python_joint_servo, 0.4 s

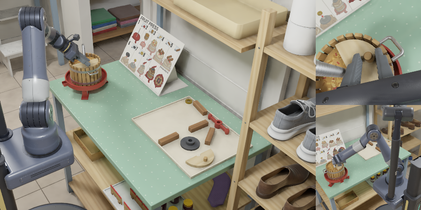R joints -58 35 88 -53 61 109, 444 323 1031, 65 -27 -71, -38 -92 0, 26. Torso joints 523. Base. Camera -313 -1351 2093, 47 66 -59, 82 -57 2
arm.servo_j([-1.013, 0.604, 1.532, -0.917, 1.073, 1.894])
arm.gripper.move(0.026)
torso.move(0.523)
base.move(0.000, 0.000, 0.000)

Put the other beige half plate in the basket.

arm.servo_j([-1.052, 0.540, 1.546, -0.886, 1.133, 1.876])
